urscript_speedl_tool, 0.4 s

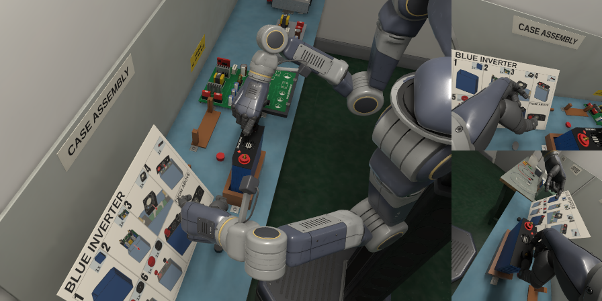R 86 766 675, 0 100 0, -44 0 -90, 9, tips 17 30 106, 18 64 107, 6 44 67, -10 42 60, -21 40 54. L -34 699 415, 2 65 76, 100 0 -2, 32, tips 15 -14 124, 15 -79 126, 6 -44 74, -10 -40 66, -22 -39 60. Base. Camera 950, 2 79 62, 100 -2 0

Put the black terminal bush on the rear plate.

speedl(in_tool([0.001, 0.002, 0.027, 0.00, 0.00, 0.00]), a=5) # right
rq_move(238) # right
set_thumb([0.000, 0.000, 0.000]) # right
set_index([-0.001, 0.005, 0.003]) # right
set_middle([0.000, 0.000, 0.000]) # right
set_ring([0.000, 0.000, 0.000]) # right
set_little([0.000, 0.000, 0.000]) # right
speedl(in_tool([0.000, 0.000, 0.000, 0.00, 0.00, 0.00]), a=5) # left
rq_move(169) # left
set_thumb([0.000, 0.000, 0.000]) # left
set_index([0.000, 0.000, 0.000]) # left
set_middle([0.000, 0.000, 0.000]) # left
set_ring([0.000, 0.000, 0.000]) # left
set_little([0.000, 0.000, 0.000]) # left
set_base([0.000, 0.000, 0.000])
